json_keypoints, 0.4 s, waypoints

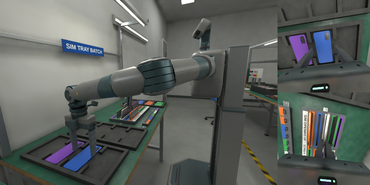R 595 121 889, 12 0 -99, 99 1 12, 8. L 570 628 842, -1 -1 -100, -100 -1 1, 95. Base. Camera 152 997 1193, 37 -91 -19, -93 -37 -2
{"right": {"points": [581.0, 120.7, 1007.7, 581.3, 120.6, 886.9, 609.4, 120.8, 890.3]}, "left": {"points": [571.1, 628.8, 961.6, 513.0, 627.8, 842.0, 627.5, 628.5, 841.2]}, "base": [0.0, 0.0, 0.000]}

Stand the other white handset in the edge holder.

{"right": {"points": [602.5, 120.8, 995.0, 593.3, 120.7, 875.0, 613.3, 120.9, 875.1]}, "left": {"points": [570.4, 628.6, 960.0, 512.8, 627.8, 840.2, 627.4, 628.7, 839.9]}, "base": [0.3, -0.5, 0.000]}
